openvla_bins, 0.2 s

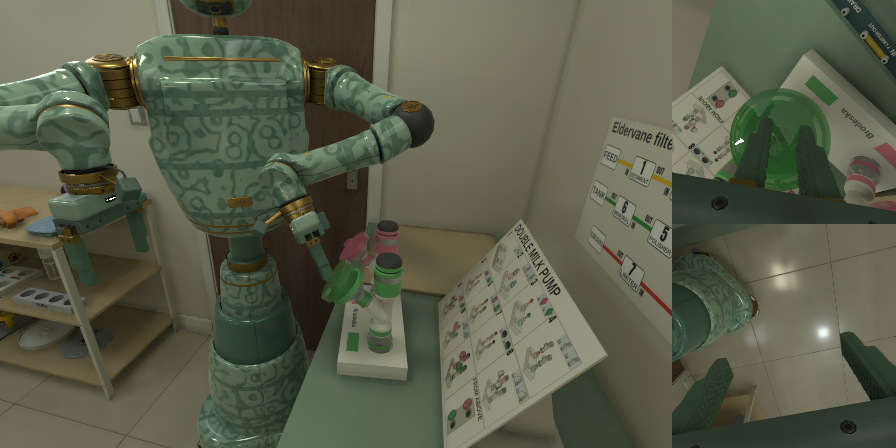R -353 58 550, 1 91 41, -24 40 -88, 94. L -19 97 673, 42 91 3, -18 5 98, 22. Base. Camera 1366, 0 -91 -40

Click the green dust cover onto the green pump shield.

128 128 128 128 128 128 219 133 133 129 128 128 128 0 128 128 128
